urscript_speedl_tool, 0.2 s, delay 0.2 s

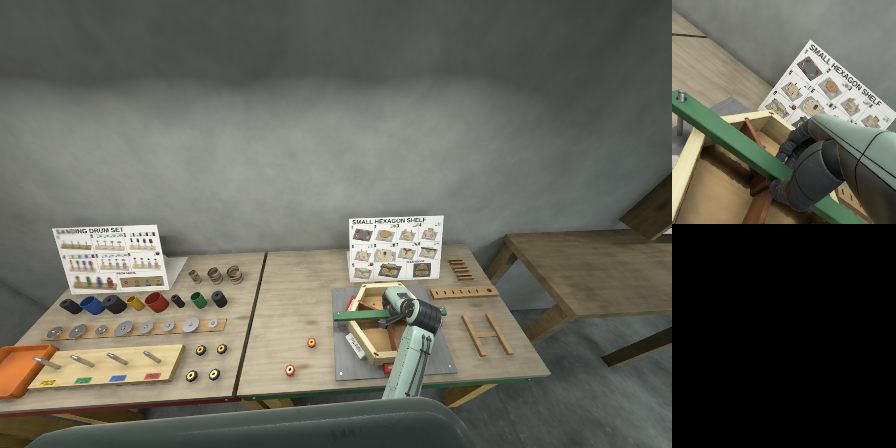R 198 790 393, 0 100 1, -6 -1 100, 25, tips 20 34 149, 31 78 150, 9 78 150, -13 51 67. Base. Head 86 42. Camera 902, 0 67 74, 100 0 0

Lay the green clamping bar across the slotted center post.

speedl(in_tool([0.000, 0.000, 0.000, 0.00, 0.00, 0.00]), a=5)
rq_move(164)
set_thumb([0.000, -0.033, -0.002])
set_index([0.000, 0.022, 0.000])
set_middle([0.000, 0.022, 0.000])
set_ring([0.000, -0.010, 0.030])
set_base([0.000, 0.000, 0.00])
set_head([0.00, 0.00])
